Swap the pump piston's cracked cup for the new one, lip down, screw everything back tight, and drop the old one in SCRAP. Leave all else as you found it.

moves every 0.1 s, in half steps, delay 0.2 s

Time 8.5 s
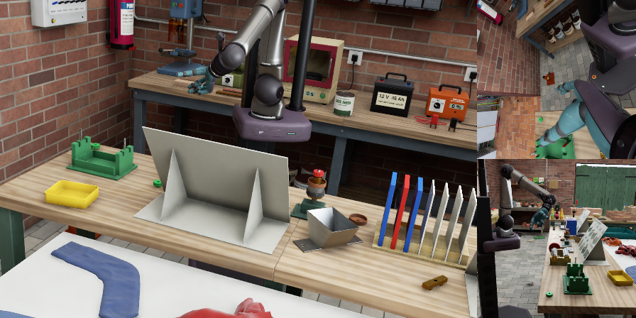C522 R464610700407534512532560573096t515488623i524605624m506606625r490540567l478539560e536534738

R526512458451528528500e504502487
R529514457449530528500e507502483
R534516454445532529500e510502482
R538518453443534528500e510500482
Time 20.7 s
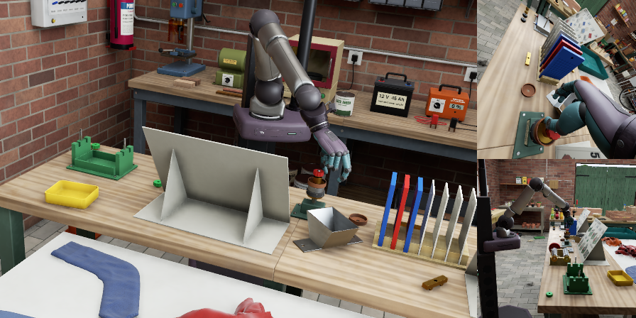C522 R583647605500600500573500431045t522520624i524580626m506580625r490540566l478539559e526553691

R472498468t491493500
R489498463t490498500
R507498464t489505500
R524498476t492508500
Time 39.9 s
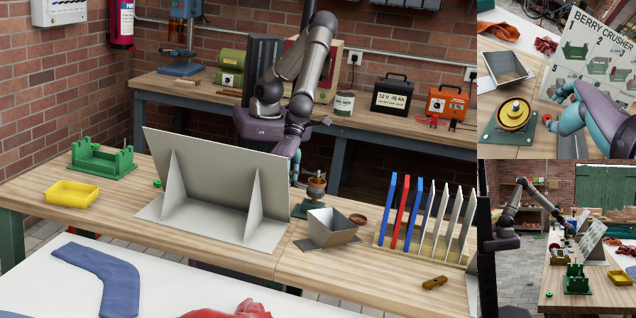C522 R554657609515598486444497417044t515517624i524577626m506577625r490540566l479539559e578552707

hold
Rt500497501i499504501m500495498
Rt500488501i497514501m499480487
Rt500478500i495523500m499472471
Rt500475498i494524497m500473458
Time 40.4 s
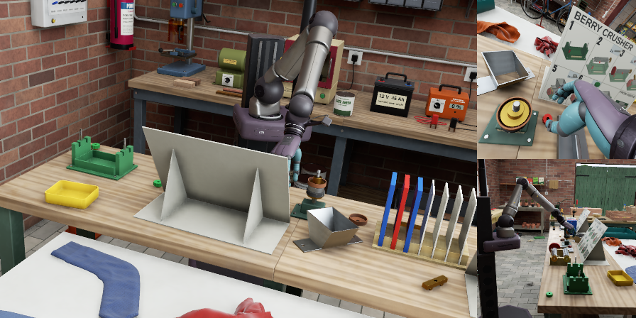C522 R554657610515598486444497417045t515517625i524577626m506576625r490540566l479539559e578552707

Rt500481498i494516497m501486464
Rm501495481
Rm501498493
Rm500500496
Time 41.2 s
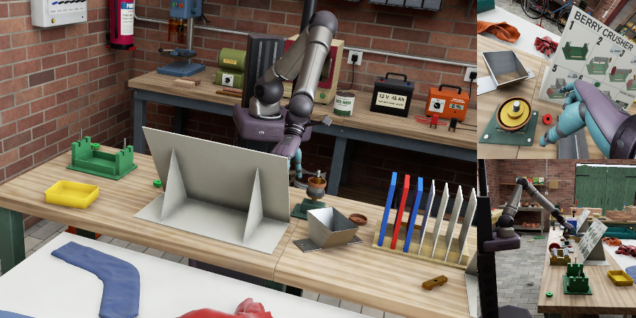C522 R554657610515598486444497417072t515488623i515606624m506543575r490540566l479539559e578552707

R513456506489520488500t500512503i500489503m500500497r500500498l500500498
R527448508486524483500t500506500i500497500m501500500r500500501l500499500
R545450510483528482500t500505499i500499499m500500501r500500501
R555456511483530480500i500497498r500500501l500500501
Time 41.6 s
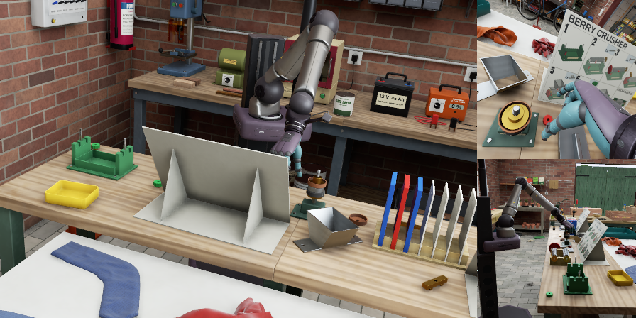C522 R555653610518597483439497421056t515498626i515595626m506544574r490540566l479539559e580551710

R563470512483530480500t500497499i500500499
R568484511483530480500t500498500i499500500
R556508507485528482500t500507500i500493500m500500498r500500499l501500499
R537532503488524486500t500502500i500499500m500500499r501500500l501500500
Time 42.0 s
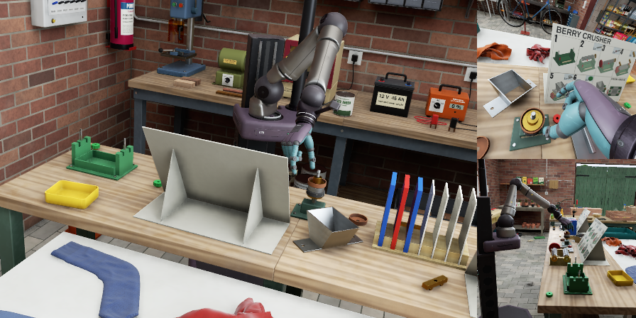C522 R564646611525592470426497432049t515503625i515590625m506543575r490540566l478539559e591554720

R518542495493516489500t500504500i501494500r500500499
R509542492t500498500i500503500m500500501r500500501l500500501
R507532490
R505526491
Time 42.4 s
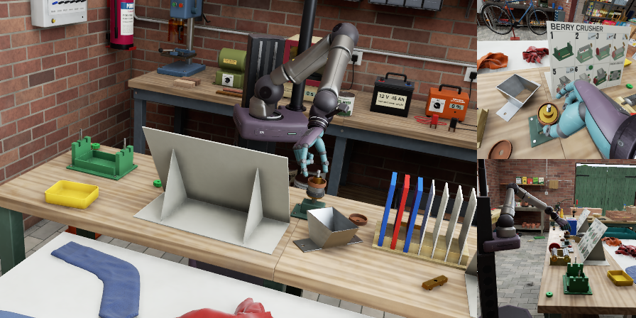C522 R572649611527587459417500444045t515506625i515587626m506544573r491540566l479539559e602562723

R504516493
R501508496
hold
hold
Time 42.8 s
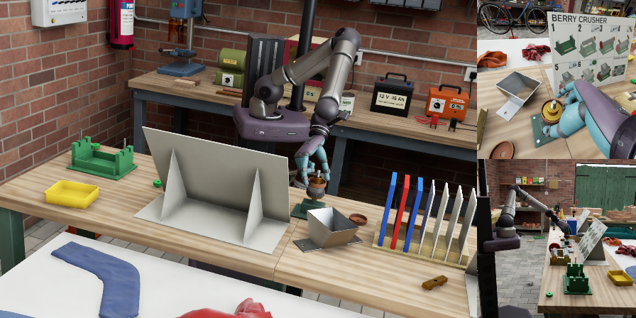C522 R574654609528587459417500445047t515505625i515589626m506544574r490540567l479539560e604565720

Rt500498500
Rt500509500i500489500
hold
Ri500489500
Rt500508499i500500499
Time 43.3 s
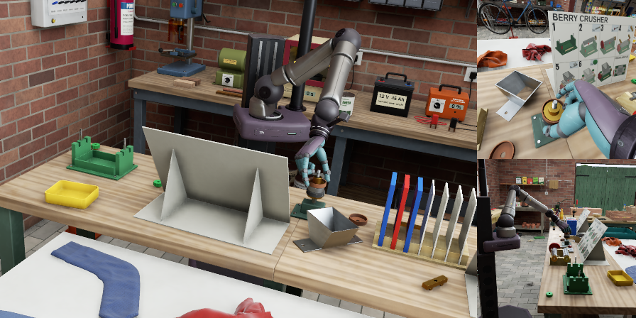C522 R574655609528587459417500445041t515508625i515584626m506544574r490540567l479539560e604566720

Rt500499499i500498499r500500499
Rt500502499i501494499m500500499r500500498l500500499
Rt500505499i501487499m500500497r500500497l501500497
R497498501498500499500t501509499r500500497
R499488502t501512499i501487499m500500497r500500497
R499474502m500500497r500500497l501500497
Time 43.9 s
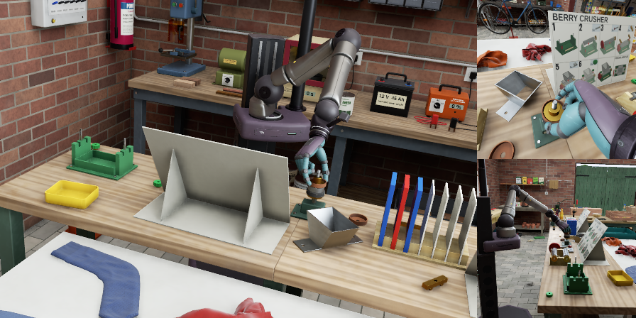C522 R574655609528587459417500445034t515512624i515578625m506544572r490540564l479539558e604566720

R499456502m500500497r500500497
R497444501i501487498m500500497r500500497
R497438503m500500497r500500497l500500498
R497436503
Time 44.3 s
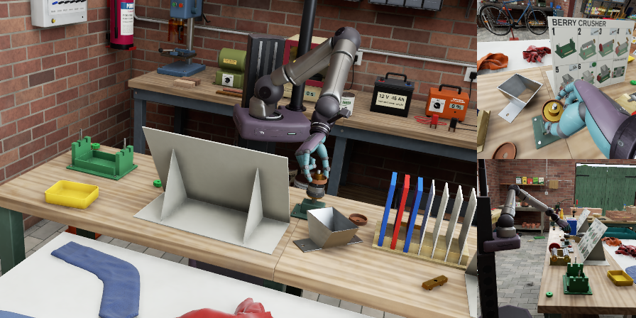C522 R574650608528586458417500445033t515513624i515578625m506544569r490540561l480539555e603565721

R503454518500498500500m500500497r500501497l500500498
R510484541500494500500
R521522567500490500500m500500497l500501499
R527552586500486500500
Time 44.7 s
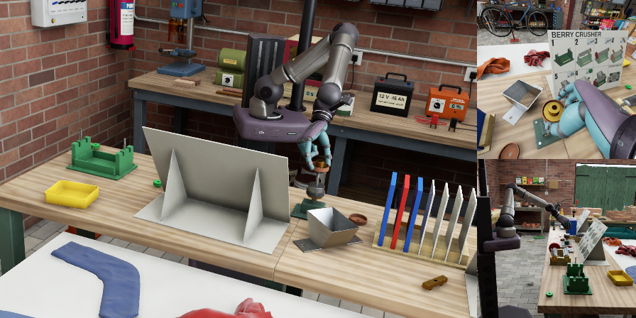C522 R574641610528586458417500444033t515513624i515578625m506544565r491540558l479539553e602562726

R539576590500484500500m500501498r499501499l500501499
R547590584500482500500
R558596567500482500500
R570598545502482501500r500502499l500501499
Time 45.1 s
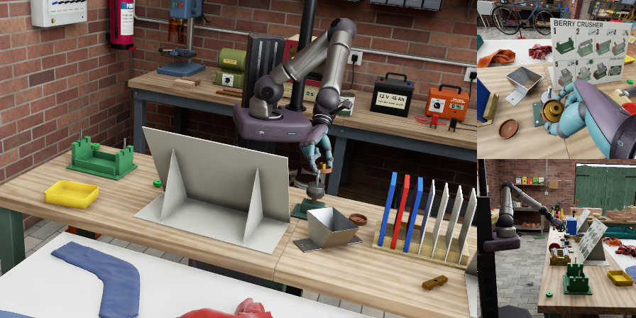C522 R580651623531586461422500438033t515513624i515578625m506544563r490541557l479540552e601558734

R574594524503484499500
R573588508501486498500
R558572502501488498500
R535556501
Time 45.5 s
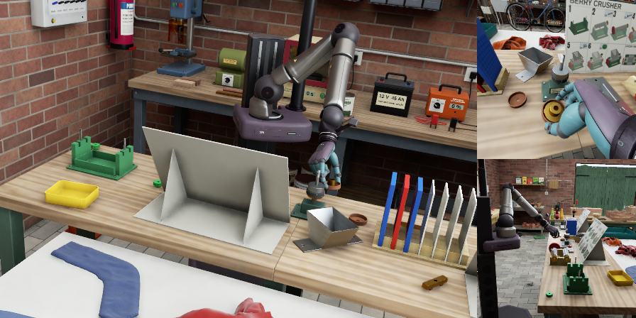C522 R593667631535587464429500430034t515513624i515578625m506545562r490543556l478541551e604562733

R516542501
R504536501
R502526501
R497514501
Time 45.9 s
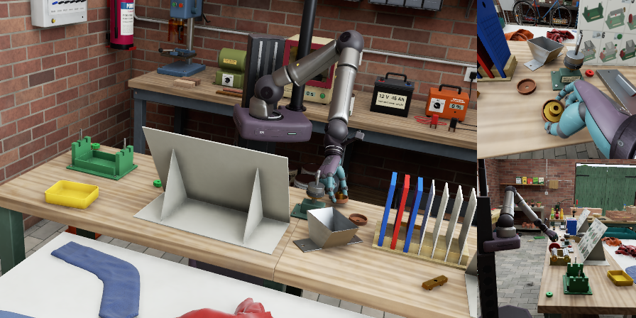C522 R599678631537587466432501427034t515513624i515578625m506545562r490543556l478541551e608568728

hold
hold
hold
hold
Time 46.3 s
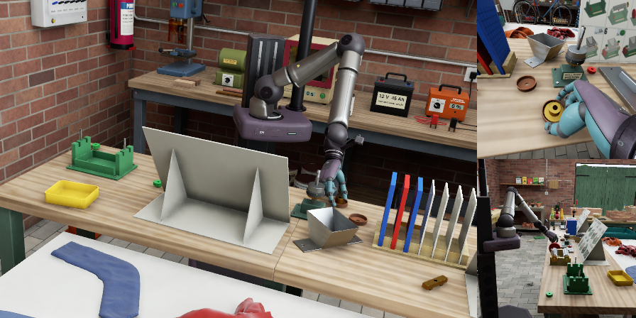C522 R599680631537587466432501427034t515513624i515578625m506545562r490543556l478541551e609570726

hold
hold
hold
R496498501
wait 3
R499498502t501508499i501491499
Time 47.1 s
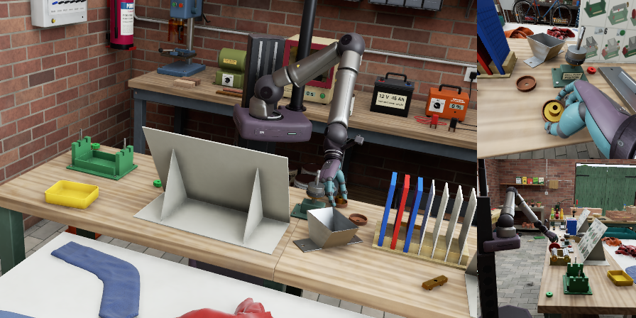C522 R599681630537587466432501427034t515513624i515578625m506545562r490543556l478541551e609570725

Rt500502500i500497500
Rt500499500i500501500
R497498501t500497500i500504500
Rt500495500i500507500m500500501
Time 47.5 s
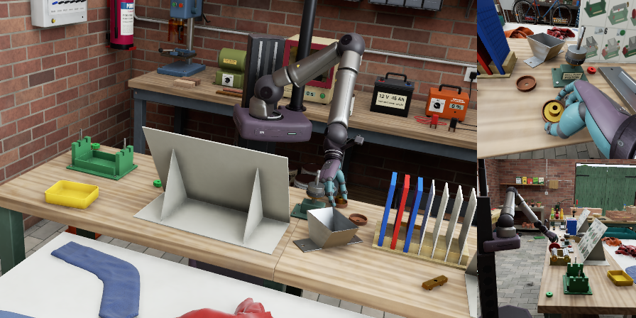C522 R599681630537587466432501427035t515512624i515578625m506545562r490543556l478541551e609570725

Rt500491500i500511500m500499505r500499502l501498503
Rt500494500i500508500m500498507r500498506l500498505
Rt500497500m500499509r500498505l500499504
R497494501r500497504l500499506
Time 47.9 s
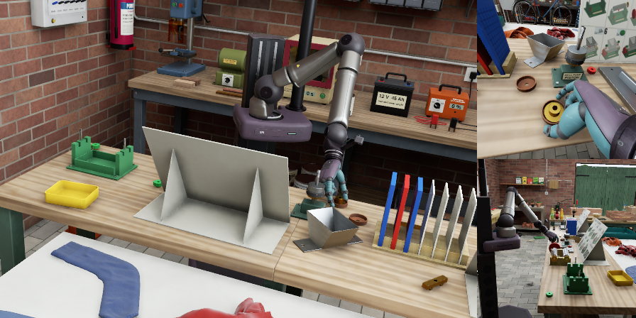C522 R599680630537587466432501427046t515505624i515587625m506544565r490542557l479540552e609570725

R494474505t500501500m500501504r500498504
R491452508m500500502
R489432507500502500500
R485422508500506500500m500500501r500501502l501500501
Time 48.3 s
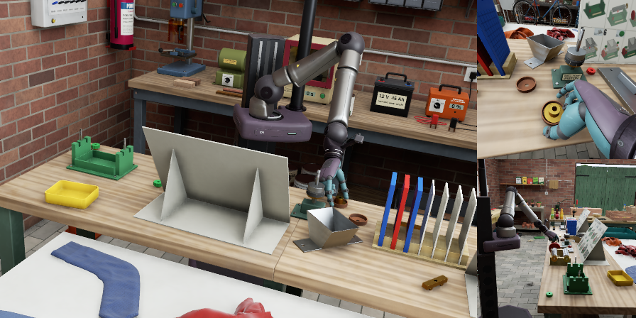C522 R599678631537587466432501427048t515504624i515589625m506544573r490539563l478539558e609569726

R462420509500510500500
R434420508500512500500
R412424499498514499500
R407430483498516499500r500500501
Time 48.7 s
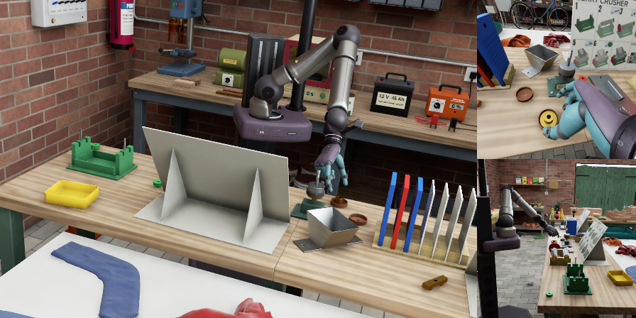C522 R595666632535587465429501430047t515504624i515589625m506543574r490540565l479539560e606564735

R415440456500518500500
R428450431500518500500
R441460410500516500500
R451472405499514502500
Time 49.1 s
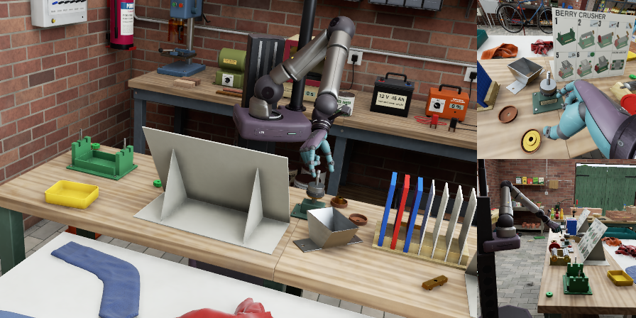C522 R580654628532586461423501437047t515504624i515589625m506543574r490540566l479539560e600557736

R467500425500512500500
R485528449498510499500
R496538472498506499500
R504536482
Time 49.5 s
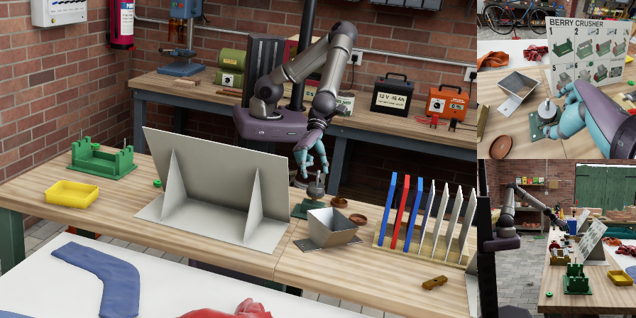C522 R573651613529587459418501443047t515504624i515589625m506543574r490540566l479539560e601560725

R506528487
R505522491
hold
R501506498
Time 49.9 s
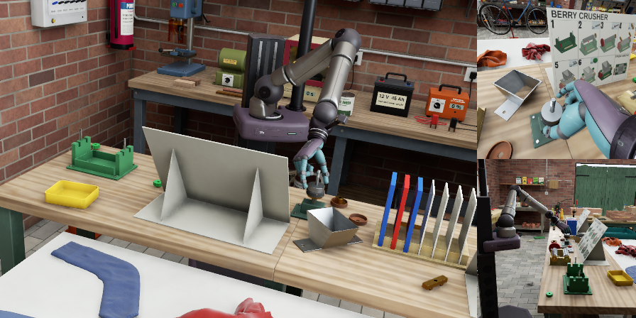C522 R573657609528586458417500445047t515504624i515589625m506543574r490540566l479539560e603566719

hold
hold
R497498501
Rt500501500i500499500
